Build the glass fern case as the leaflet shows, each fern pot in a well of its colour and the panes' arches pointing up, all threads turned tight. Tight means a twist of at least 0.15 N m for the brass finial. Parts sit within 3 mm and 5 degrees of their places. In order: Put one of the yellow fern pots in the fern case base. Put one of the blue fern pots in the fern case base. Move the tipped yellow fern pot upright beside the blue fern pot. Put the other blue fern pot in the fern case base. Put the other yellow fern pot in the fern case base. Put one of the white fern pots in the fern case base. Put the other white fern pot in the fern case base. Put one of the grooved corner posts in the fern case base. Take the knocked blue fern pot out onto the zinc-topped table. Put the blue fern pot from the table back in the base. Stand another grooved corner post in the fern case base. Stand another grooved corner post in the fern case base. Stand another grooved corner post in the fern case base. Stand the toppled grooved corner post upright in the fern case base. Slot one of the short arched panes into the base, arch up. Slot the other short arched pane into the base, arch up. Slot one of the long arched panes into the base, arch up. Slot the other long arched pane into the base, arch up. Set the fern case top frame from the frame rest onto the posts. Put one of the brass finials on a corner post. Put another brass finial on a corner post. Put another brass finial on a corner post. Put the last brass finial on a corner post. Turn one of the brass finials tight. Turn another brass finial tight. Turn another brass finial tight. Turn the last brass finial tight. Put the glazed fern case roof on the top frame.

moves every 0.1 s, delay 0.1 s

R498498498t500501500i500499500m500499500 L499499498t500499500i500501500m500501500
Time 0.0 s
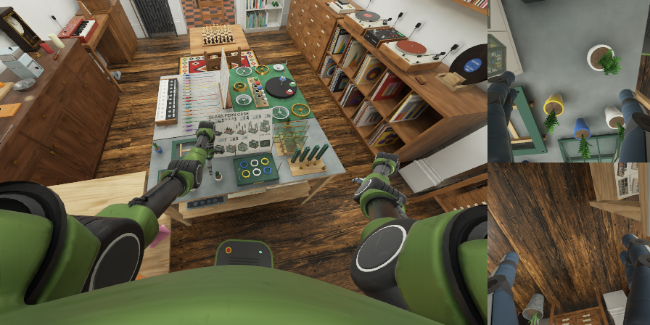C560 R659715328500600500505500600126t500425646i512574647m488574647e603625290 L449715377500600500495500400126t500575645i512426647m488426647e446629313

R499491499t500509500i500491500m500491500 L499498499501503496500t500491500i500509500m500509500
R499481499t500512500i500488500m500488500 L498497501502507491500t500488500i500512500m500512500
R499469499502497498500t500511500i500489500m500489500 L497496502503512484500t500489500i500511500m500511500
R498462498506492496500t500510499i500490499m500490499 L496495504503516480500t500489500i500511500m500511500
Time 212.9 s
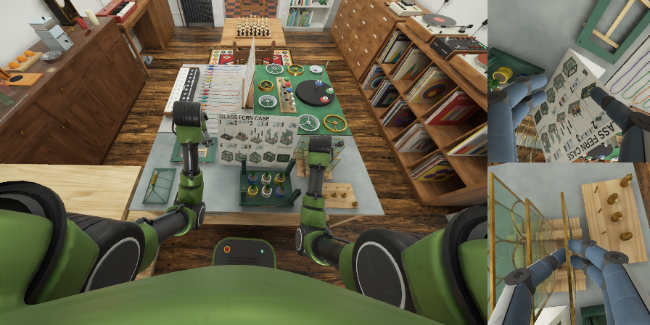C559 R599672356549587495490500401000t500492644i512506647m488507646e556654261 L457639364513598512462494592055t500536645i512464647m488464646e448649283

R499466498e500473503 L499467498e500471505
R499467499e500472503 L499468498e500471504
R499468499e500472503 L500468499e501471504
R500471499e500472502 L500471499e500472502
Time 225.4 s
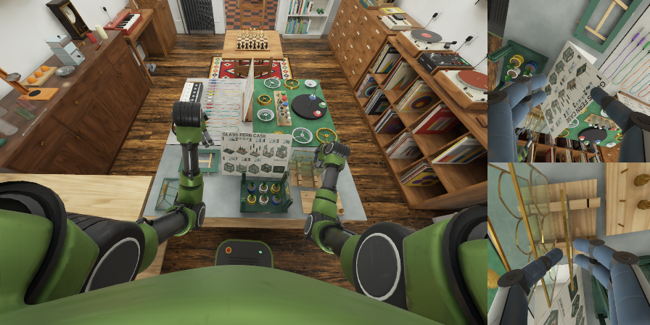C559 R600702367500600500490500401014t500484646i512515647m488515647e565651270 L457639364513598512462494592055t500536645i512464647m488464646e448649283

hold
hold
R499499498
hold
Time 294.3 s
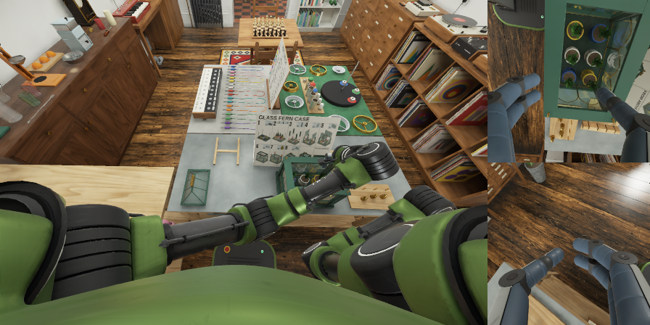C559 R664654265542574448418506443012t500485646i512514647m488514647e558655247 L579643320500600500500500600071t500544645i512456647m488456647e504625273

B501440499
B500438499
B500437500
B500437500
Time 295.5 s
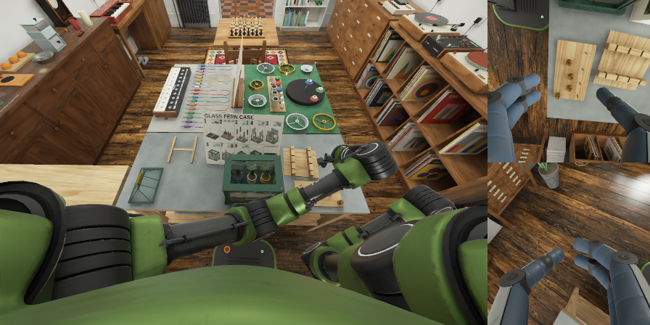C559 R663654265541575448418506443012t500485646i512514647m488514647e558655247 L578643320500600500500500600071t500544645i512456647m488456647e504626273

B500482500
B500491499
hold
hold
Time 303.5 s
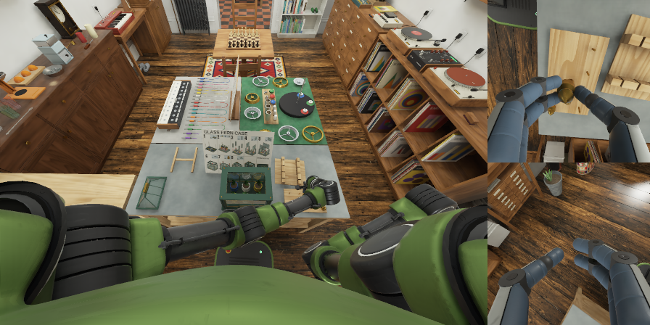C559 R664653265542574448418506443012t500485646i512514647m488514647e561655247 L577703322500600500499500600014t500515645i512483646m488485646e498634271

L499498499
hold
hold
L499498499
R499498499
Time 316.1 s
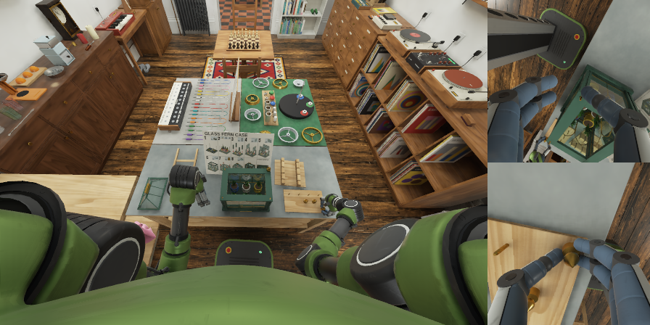C559 R614739313499600500527500404013t500485645i512515646m488515647e556656244 L454674307515596476470528591030t500525646i512477646m488477647e440654228

hold
R500491499
R499480500
R494465501500498500500
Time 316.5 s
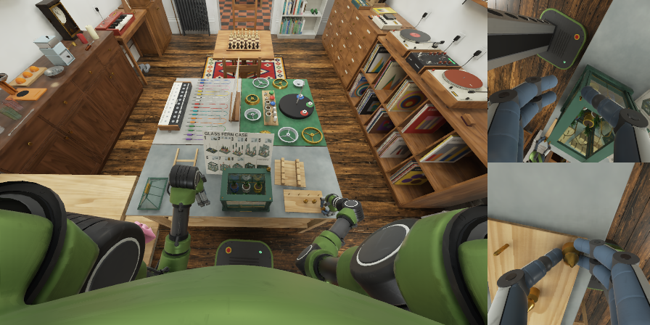C559 R614739313499600500527500404013t500484645i512515646m488515647e556656244 L454674307515596476470528591030t500525646i512477646m488477647e440654228

R488454503500495500500
R477446506500491500500
R467444508499486500500t500506498i500495499m500494498
R457446511499482500500t500507498
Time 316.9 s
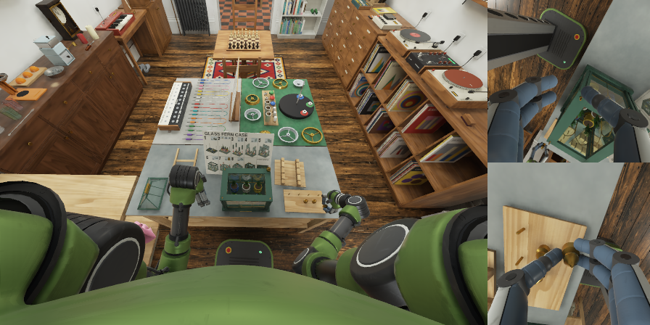C559 R611726314500600500532500405013t500484645i512515646m488515647e552656242 L454674307515596476470528591030t500525646i512477646m488477647e440654228

R450451513500479500500t500508497i500494498m500493497
R444457515500477500500
R440462516500475500500
R437466517500474500500
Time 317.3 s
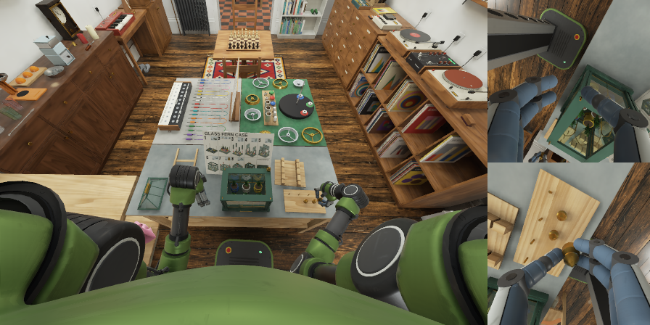C559 R596709319501600500552499414013t500485645i512515646m488515646e549656238 L454674307515596476470528591030t500525646i512477646m488477647e440654228

R436469518500473501500
R434472518500472501500
R434475518500472501500
R433477518500472500500
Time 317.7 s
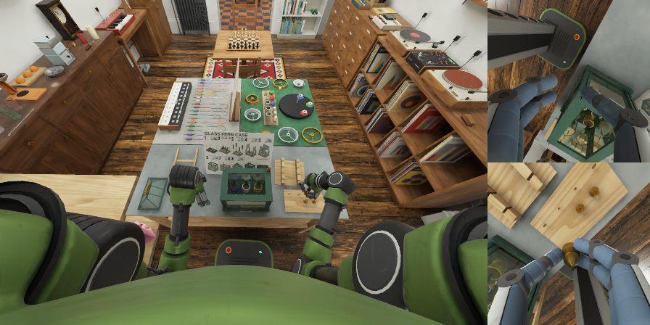C559 R575698324502600500575499434013t500485645i512515646m488515646e550656236 L454674307515596476470528591030t500525646i512477646m488477647e440654228

R432479519500472501500
R431480519500471501500
R431481519500471501500
R431483519500471501500
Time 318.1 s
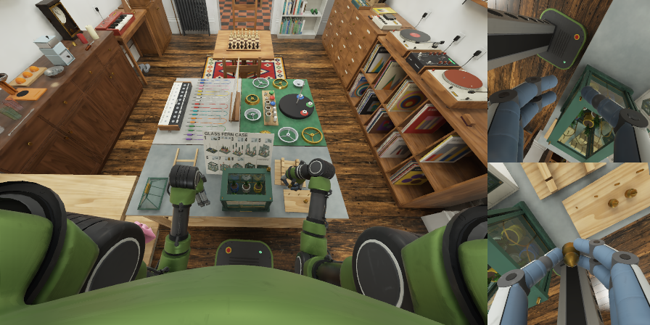C559 R553691331502600500592498461013t500485645i512515646m488515646e553656241 L454674307515596476470528591030t500525646i512477646m488477647e440654228

R430485519500471501500
R430486519500471500500
R429487519500470500500
R429488519500470500500
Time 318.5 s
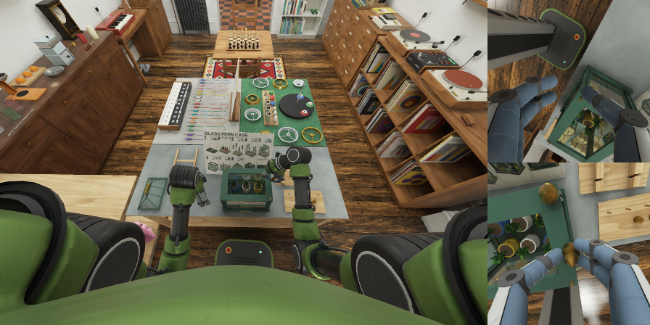C559 R531686337503600501600497493013t500485645i512515646m488515646e552655253 L454674307515596476470528591030t500525646i512477646m488477647e440654228

R429490519500470501500
R429492519500471501500
R430493519500471501500
R430496519500471500500
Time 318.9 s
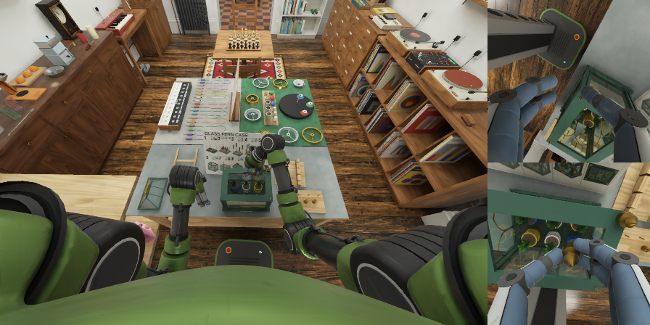C559 R510683343503600501597497523013t500485645i512515646m488515646e546652268 L454674307515596476470528591030t500525646i512477646m488477647e440654228

R431499518500471500500
R436505517500473500500
R444510514500476501500
R461516510500483501500
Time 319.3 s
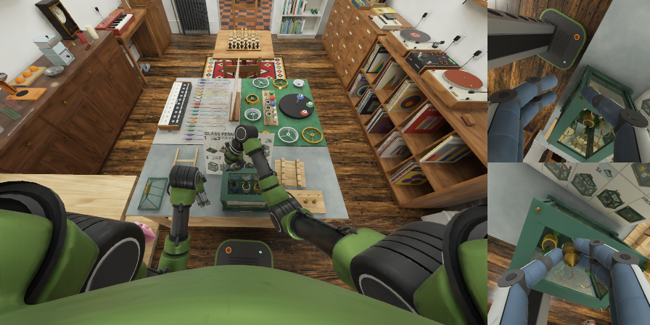C559 R484682350503600502582496557013t500485645i512515646m488515646e534644282 L454674307515596476470528591030t500525646i512477646m488477647e440654228

R477518505500490501500
R491514501
hold
hold
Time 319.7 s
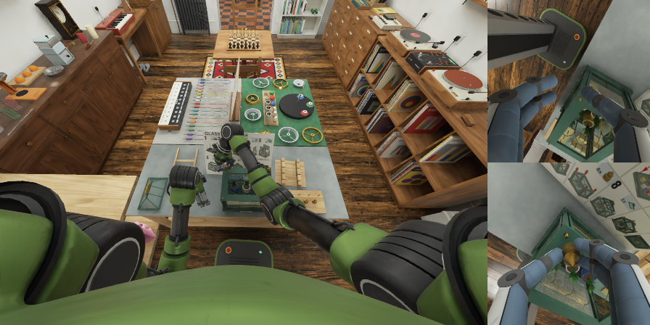C559 R474688353503600502572497569013t500485645i512515646m488515646e528639288 L454674307515596476470528591030t500525646i512477646m488477647e441654227

R501500499501500500500
hold
hold
hold
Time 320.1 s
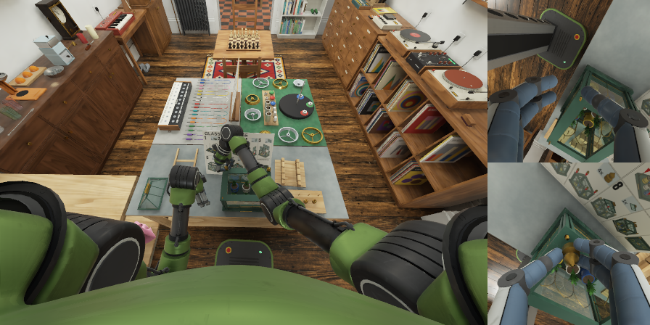C559 R473689353502600502572497569013t500485645i512515646m488515646e527639288 L454674307515596476470528591030t500525646i512477646m488477647e440654228

hold
hold
R502499498
hold
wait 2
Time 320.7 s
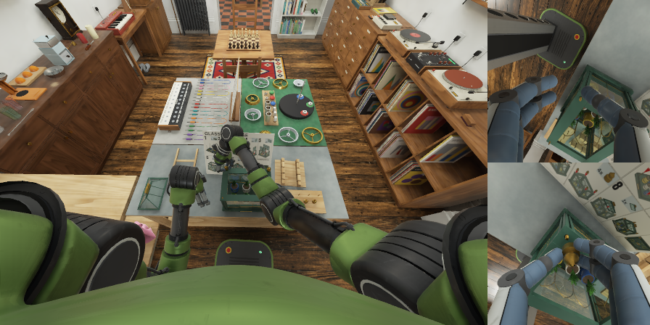C559 R474689353502600503572496569013t500485645i512515646m488515646e527640288 L454674307515596476470528591030t500525646i512477646m488477647e440654228

R496502502
R492504505
R492505505
R495504503
R499504500
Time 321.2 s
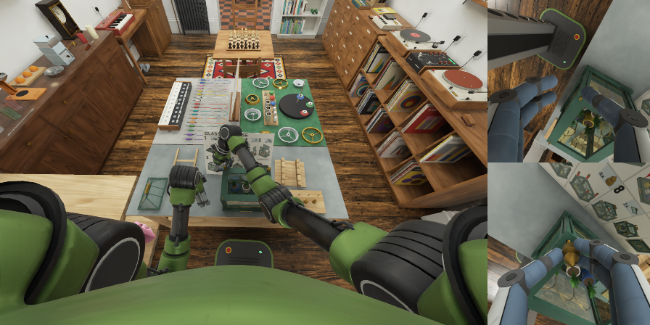C559 R472690354503600502572496569013t500485645i512515646m488515646e526638290 L454674307515596476470528591030t500525646i512477646m488477647e440654228

R501503499
R501504499
R501503499
R501502499
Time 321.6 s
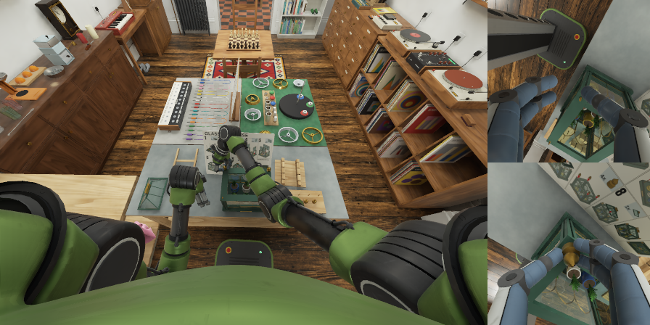C559 R471692354503600503572496569013t500485645i512515646m488515646e526638290 L454674307515596476470528591030t500525646i512477646m488477647e441654228

R501501499t500504499i500495498m500495498
hold
hold
hold
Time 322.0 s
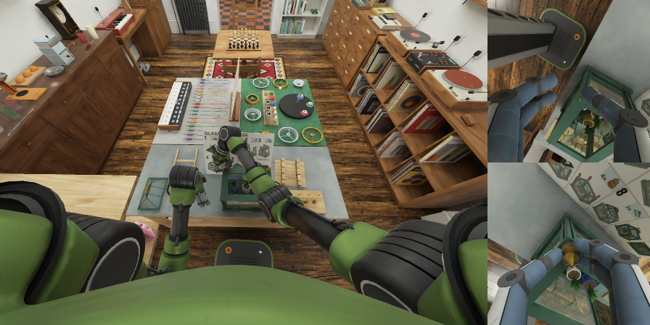C559 R471692354503600503572496569013t500484645i512514646m488515646e526638290 L454674307515596476470528591030t500525646i512477646m488477647e441654228

R501500498
R501501499
R501503499
R501503499500502500500
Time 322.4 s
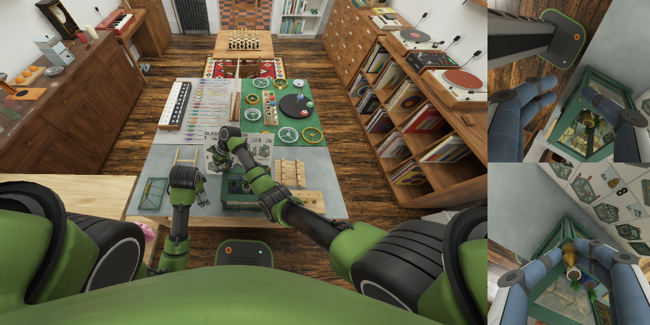C559 R471693354503600503572496569013t500484645i512514646m488515646e526638290 L454674307515596476470528591030t500525646i512477646m488477647e440654228

R501502499500514500500
R501500499500528500500
R500500499500538500500
R500500499500543500500t500507498
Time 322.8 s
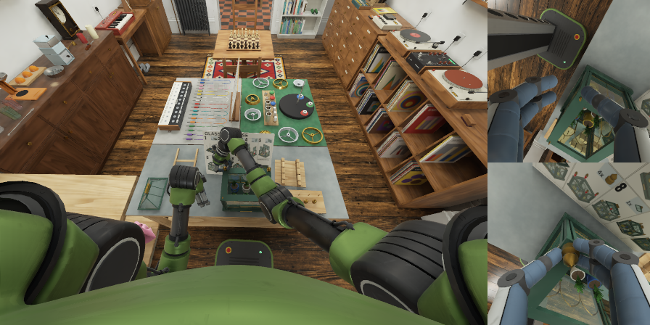C559 R471693354503600502580496559013t500484645i512514646m488514646e527639289 L454674307515596476470528591030t500525646i512477646m488477647e441654228

R500500500500544500500t500507497i500495498m500495498
R500500500501544501500t500508497m500494498
R501500500501544500500i500494498
R501500500501544500500
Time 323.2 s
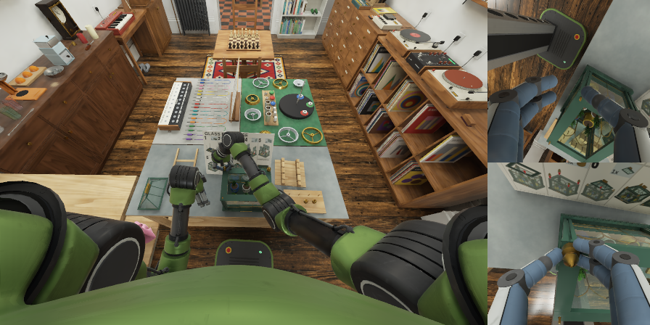C559 R471694355504600500599496514012t500485645i512514646m488514646e530643283 L454674307515596476470528591030t500525646i512477646m488477647e440654228

R501500500501544500500
R501500500501544500500
R501500500501544500500
R501499500500541500500
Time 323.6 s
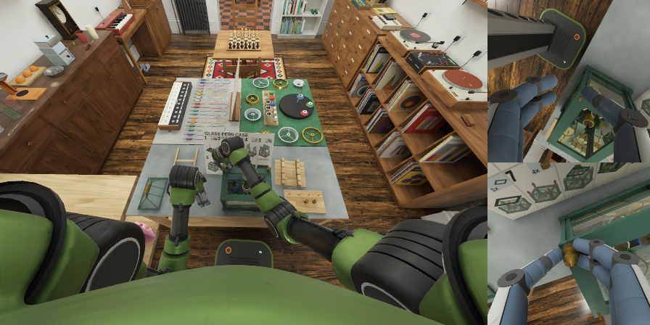C559 R471694355504600498593496464012t500485645i512514646m488514646e532646277 L454674307515596476470528591030t500525646i512477646m488477647e441654228

R500499500501529501500
R500499500501516501500
Rt500504499i500496499m500496499
Rt500505499m500495499
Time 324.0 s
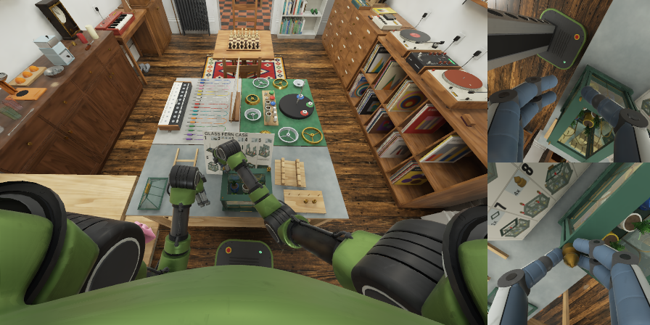C559 R471694356503600497575496433012t500485645i512514646m488515646e532647274 L454674307515596476470528591030t500525646i512477646m488477647e441654228

Rt500506498i500494498m500494498
R500500499t500507497m500493498
Rt500503499i500497499m500496499 L495499499500498500500
R501499499t500499500i500499500m500499500 L485499498500493500500
Rt500498500i500501500m500502500 L470500497500486501500
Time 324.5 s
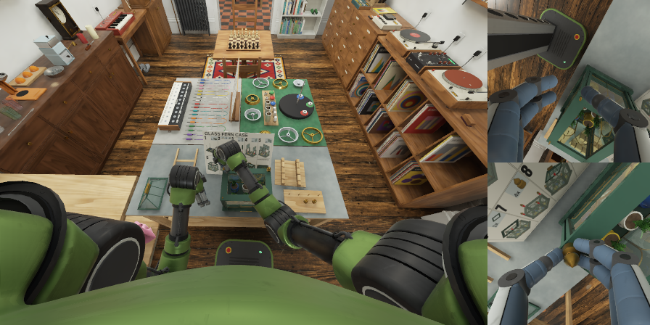C559 R471694356502600498573497431013t500485645i512515646m488515646e531647274 L454674307515596476469528591030t500525646i512477646m488477647e440654228

R501500499t500497500i500503500m500503500 L455500496500478501500
Rt500496500i500504500m500504500 L445500495500474501500
R500499499t500492500i500509500m500508500 L440499495500472500500
R500494499t500492500i500508500m500508500 L445499495500474501500
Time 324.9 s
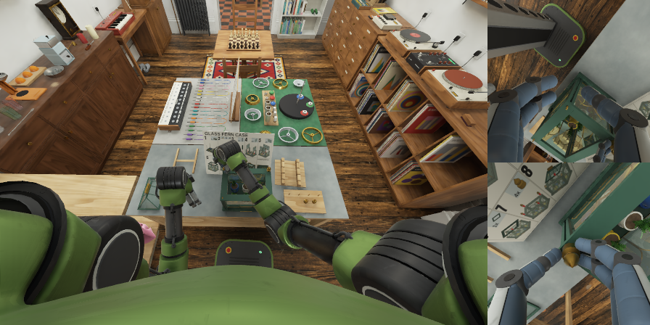C559 R471694356502600498573497431019t500482645i512517646m488518647e531648274 L441674307520596479451528583030t500525646i512477646m488477647e445653226

R501485499m500505500 L455499496500478501500
R505473498 L469500497500485501500
R513463496500501500500 L484500498500492501500
R528463492500504500500 L494500498
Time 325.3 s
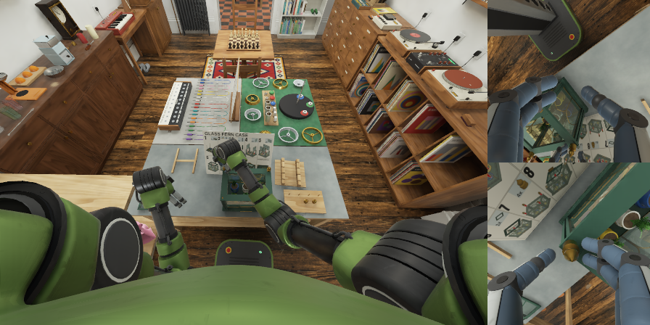C559 R471690355502600498573497431033t500474645i512525646m488525647e531647274 L425674305525596485431528567030t500525646i512477646m488477647e450654229

R547472487500506500500 L500499498500499501500
R562485483500508500500
R569496480500509500500
R571503480500509500500
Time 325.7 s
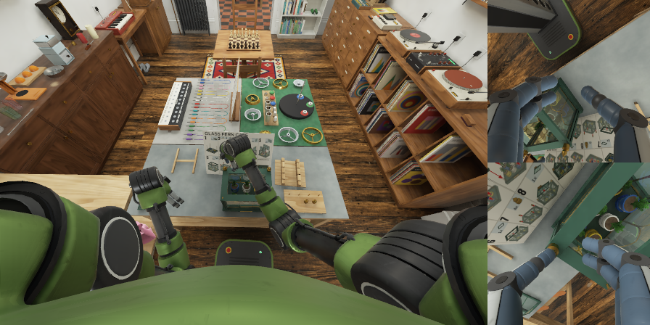C559 R484680352502600498569497428034t500474645i512525646m488525647e537650270 L424674305525596486429528565030t500525646i512477646m488477647e451654229

R571507480500509500500
R571510481500509500500
R570512480500509499500
R570514480500509499500
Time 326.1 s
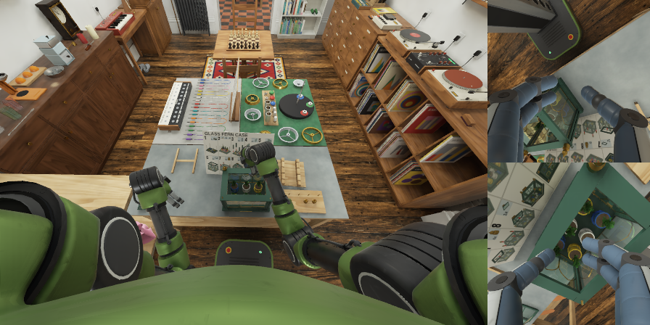C559 R504681347501600498562498422034t500474645i512525646m488525647e547654258 L424674305525596486429528565030t500525646i512477646m488477647e450654230

R569515480500509499500
R569516481500509500500
R569517481500509500500
R568519481500509500500
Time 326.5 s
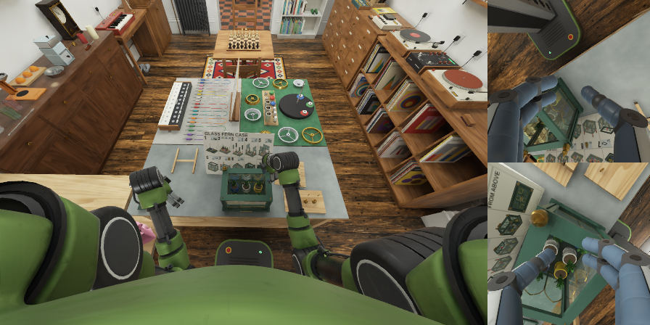C559 R530686340500600498552498415034t500474645i512525646m488525647e553656245 L424674305525596486429528565030t500525646i512477646m488477647e450654230

R568521481501509499500
R567522481501508499500
R566524481501508499500
R565527481500508500500
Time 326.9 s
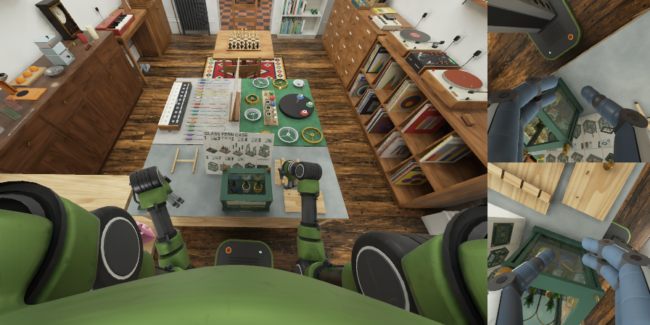C559 R553693335500600499543499410034t500474645i512525646m488525647e553656235 L424674306524596486429528565030t500525646i512477646m488477647e450654230

R564530481500509500500
R562533482500508499500
R560538483500508499500
R553543485501507499500
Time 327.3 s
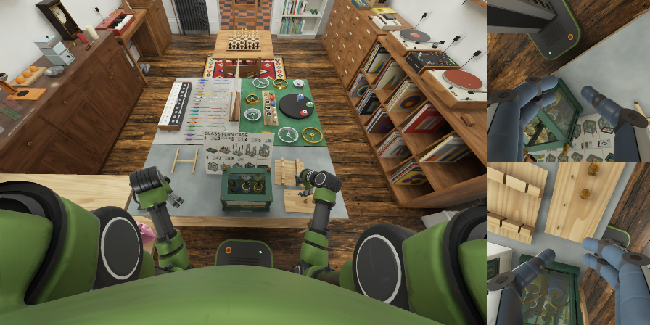C559 R574703329499600499535500406034t500474645i512525646m488525647e550655233 L424674306524596486429528565030t500525646i512477646m488477647e450654230

R543548488501506499500
R530547491
R516542495500502499500
R507530497
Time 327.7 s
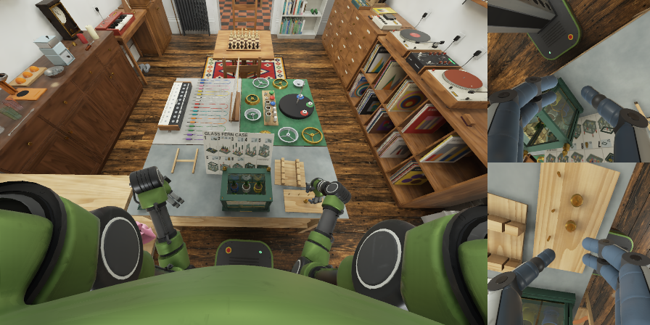C559 R590718325499600500528500404034t500474645i512525646m488525647e549656235 L423674306524596486429528565030t500525646i512477646m488477647e450654230

R501517499
hold
hold
hold
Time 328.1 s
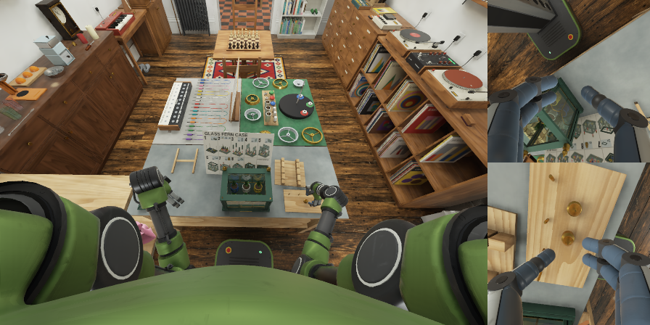C559 R592726324500600500527500404034t500474645i512525646m488525647e549656236 L423674306524596486429528565030t500525646i512477646m488477647e450654230

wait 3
R499500499
hold
hold
R499507500
R499516501
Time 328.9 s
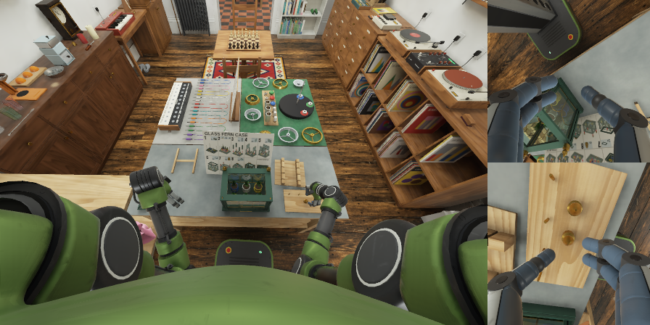C559 R591726324500600500527500404034t500474645i512525646m488525647e549656236 L424674306524596486429528565030t500525646i512477646m488477647e450654230

R499526502
R500531501
R500529500
R500524499
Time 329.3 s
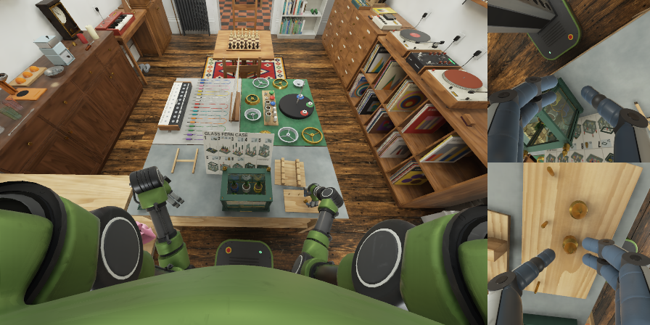C559 R591733325500600500527500404034t500474645i512525646m488525647e551656238 L424674306524596486429528565030t500525646i512477646m488477647e450654230

R500514499
hold
hold
R500500499
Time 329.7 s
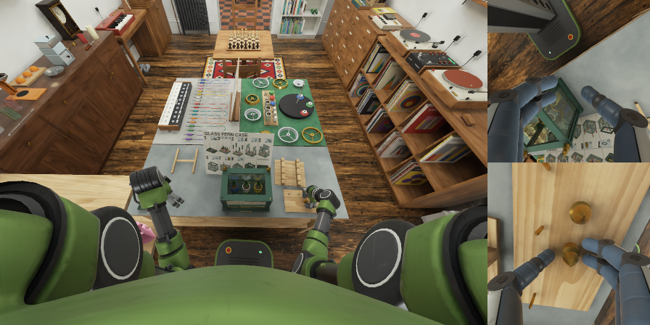C559 R591740325500600500527500404034t500474645i512525646m488525647e551656240 L424674306524596486429528565030t500525646i512477646m488477647e450654230

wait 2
R500499499t500504500i500495500m500495500
R500498499
Rt500504500m500495500
Rt500504500i500495500m500495500
Rt500504500i500495500m500495500
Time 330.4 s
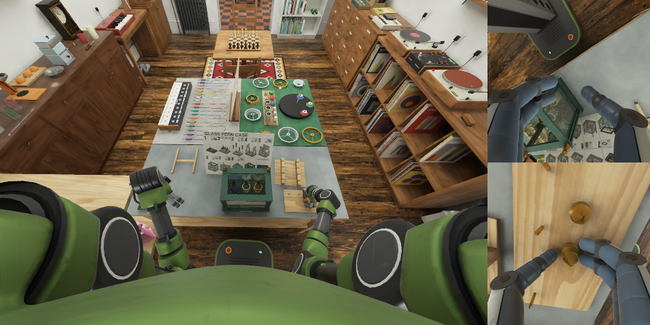C559 R591739325500600500527500404026t500478645i512521646m488520647e551656239 L423674306524596486429528565030t500525646i512477646m488477647e450654230

Rt500504500m500495500
Rt500504500i500495500m500495500
Rt500504500i500495500m500495500
Rt500499500i500495500m500499500
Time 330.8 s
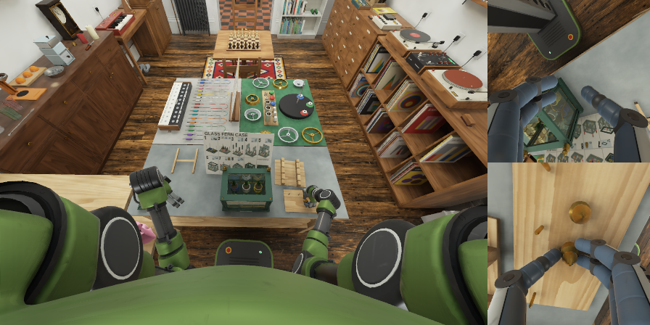C559 R591739325500600500527500404017t500482645i512516647m488515647e551656239 L424674306524596486429528565030t500525646i512477646m488477647e450654230

Rt500502499i500499499m500497499
Rt500506498i500497498m500495498
Rt500509497i500497498m500494497
Rt500507498m500495498
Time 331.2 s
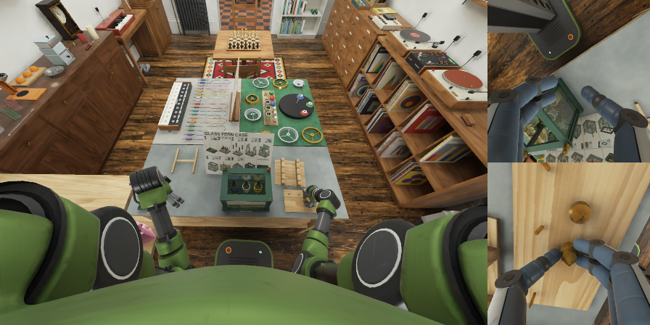C559 R591739325500600500527500404015t500482645i512515646m488514647e551656239 L424674306524596486429528565030t500525646i512477646m488477647e450654230

Ri500496499
hold
hold
R500491499m500494498
R499481499t500506498i500495498
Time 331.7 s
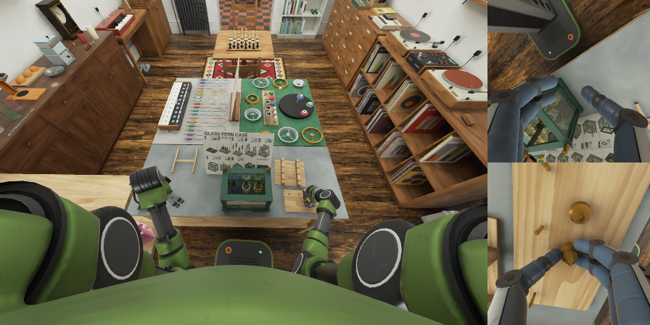C559 R591739325500600500527500404014t500483645i512515646m488514647e551656239 L424674306524596486429528565030t500525646i512477646m488477647e450654230

R496467497500498500500
R492456494500496500500
R483448489500493500500t500507497i500495498m500493498
R475445485500489500500t500508497i500494498
